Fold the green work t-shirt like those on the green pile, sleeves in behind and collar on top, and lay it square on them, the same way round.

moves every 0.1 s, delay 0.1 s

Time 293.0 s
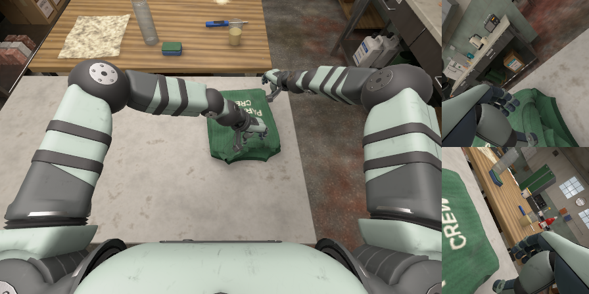C562 R548651393500598522463479591048t513509604i517569605m503569605r489570602e573566306 L526654335502600501406502466048t513491605i518430605m504430606r489430602e446566310 E500562

R519494480497497500500 L467492494500492500500
R520494479497497499500 L466493495500492500500e468495495
R519495478497497499500 L465495494500492501500
R518496477497497499500 L464496494500492501500
R517497476497497499500 L464497494500492500500
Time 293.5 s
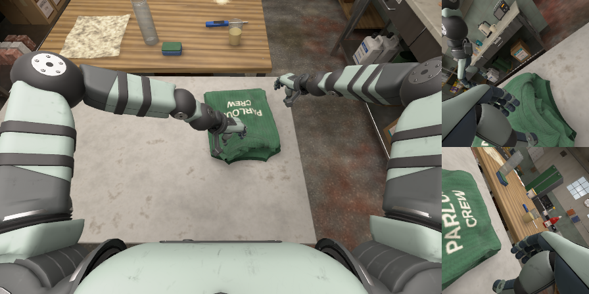C562 R559649383500599517458485589048t513509604i517569605m503569605r489570602e583558301 L508650333500600501412501453048t513491605i518430605m504430606r489430602e430561307 E500562

R517498475497496500500 L464499494500492500500
R516499474497496500500 L465500494499492500500
R516500472496496499500 L464500495499492501500
R515499471497496499500 L465500495500492500500e471501486
R515499470497497500500 L466501495500492500500e471504485
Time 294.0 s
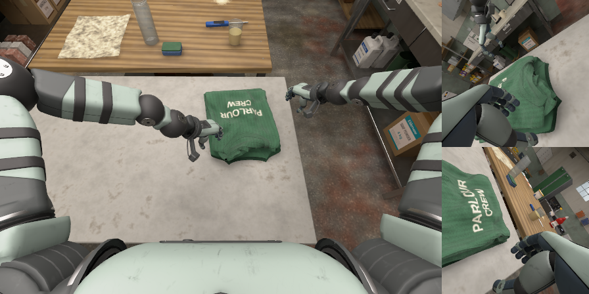C562 R568648369500599511452490587048t513509604i517569605m503569605r489570602e591553295 L489649330500600500420500440048t513491605i518430605m504430606r489430602e414558301 E500562

R513500470497497500500 L467501494500493500500
R512500470497496500500 L468501495500494501500
R512500471497496500500 L470502496500494500500
R512501471497497499500 L471503496500493500500
R509502472497497499500 L472503496500494500500
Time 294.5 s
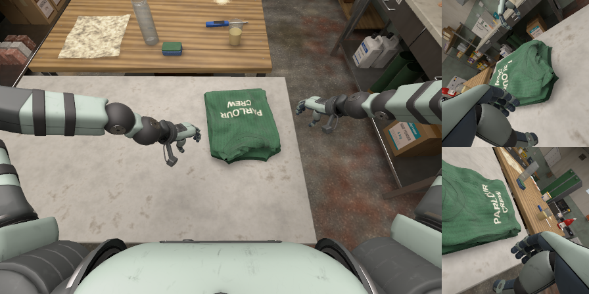C562 R575649355499600506446494584048t513509604i517569605m503569605r489570602e600548287 L473650328500600500428500431048t513491605i518430605m504430606r489430602e400559293 E500562

R508501473498497500500e512498487 L475503496500495500500
R507501475498498500500 L477503496500495500500
R507502476498498500500 L479503497500495500500
R506502479498498500500 L481503497500496500500
R505501482499498500500 L484503497500496500500
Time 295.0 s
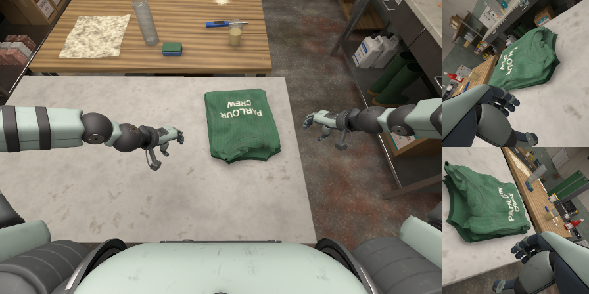C562 R580650340500600501442499581048t513509604i517569605m503569605r489570602e605546280 L458652327500600500437500423048t513491605i518430605m504430606r489430602e390561285 E500562

R502500489 L490502498
hold
hold
hold
hold
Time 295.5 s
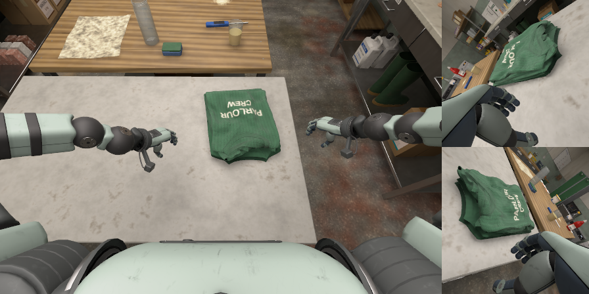C562 R581651335500600500440500580048t513509604i517569605m503569605r489570602e607545278 L454653326500600500439500421048t513491605i518430605m504430606r489430602e388562282 E500562

hold
R501499499
hold
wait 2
R499496496t500497500i500504500m500504500r500503500 L498497497t500504500i500496500m500496500r500496500
R499493492t500493500i500507500m500507500r500507500 L496494494t500507500i500493500m500493500r500492500
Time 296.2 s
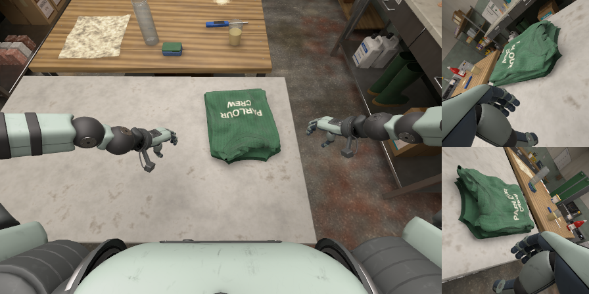C562 R582651335500600500440500580048t513509604i517569605m503569605r489570602e607545277 L454653326500600500439500421048t513491605i518430605m504430606r489430602e388562281 E500562

R499490489t500490500i500510500m500510500r500510500 L495491491t500510500i500490500m500490500r500490500
R498489488t500489500i500511500m500511500r500510500 L494490490t500511500i500490501m500489500r500490500
R498488487t500489500i500508500m500511500r500509500 L494489490t500512499i500489500m500489500r500489500e491500487
R499486486t500490499i500509499m500510500r500508500 L493489490t500509498i500491498m500490499r500493500
R499485485r500506500 L493488489r500494500
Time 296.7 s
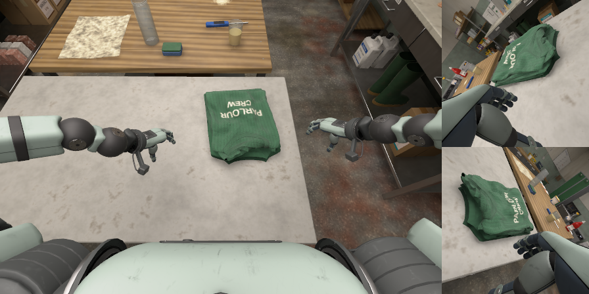C562 R581646330500600501440499580075t513496604i517583606m503583606r489583602e608541273 L451649323500600500439500420076t512505605i518416606m503417606r489416602e384561276 E500562

R498485485r500505500 L493487488t500503499i500497499m500497500
R498485485 L493487487m500499500
R498485484 L492487488
R498485485 L492487489
R499486486e498489485 L493488489500500501500
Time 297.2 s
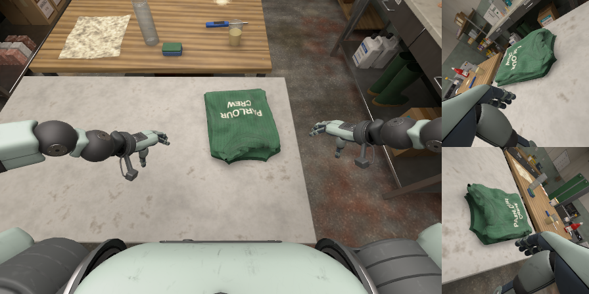C562 R580639323500600501441499580081t513490603i517589604m503589606r489590602e608533265 L448643317501600500439500421081t512510603i518411604m503410605r489410602e379561266 E500562

R499488487 L494489490
R499489488e493488492 L494490491
R499490490e490486498 L495491492
R499492492e491489499 L496493493
R499495495
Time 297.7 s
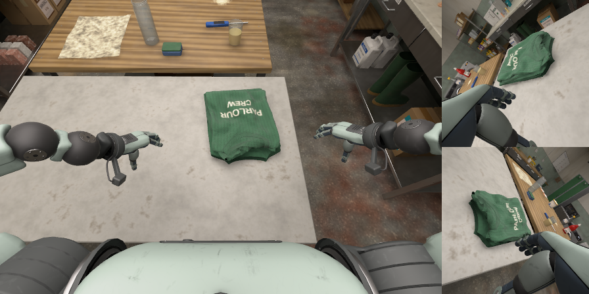C562 R580632317500600500440499580081t513490603i517589604m503589606r489590602e605526259 L445637312500600500439500421081t512511603i518411604m503410605r489410602e375563258 E500562

hold
hold
R501500499
hold
hold
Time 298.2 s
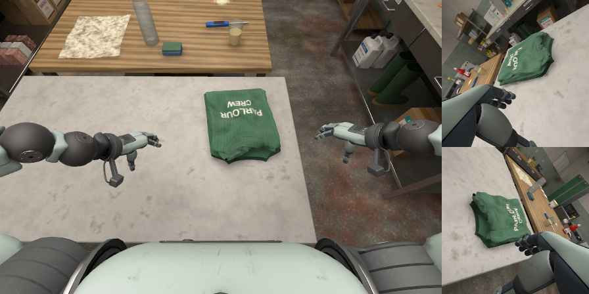C562 R579631316500600500440500580081t513490603i517589604m503589606r489590602e604525259 L444636312500600500439500421081t512511603i518411604m503410605r489410602e375563256 E500562

hold
hold
L500499499
hold
hold
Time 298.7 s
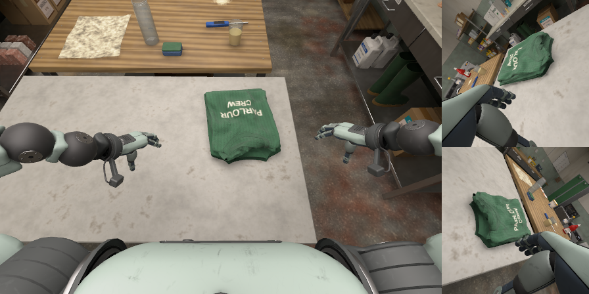C562 R579631316500600500440500580081t513490603i517589604m503589606r489590602e604525259 L444636312500600500439500421081t512511603i518411604m503410605r489410602e375563256 E500562

hold
hold
hold
hold
hold
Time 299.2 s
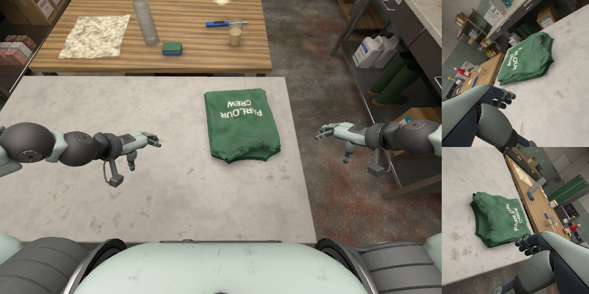C562 R579631316500600500440500580081t513490603i517589604m503589606r489590602e604525259 L444636312500600500439500421081t512511603i518411604m503410605r489410602e375563256 E500562

done
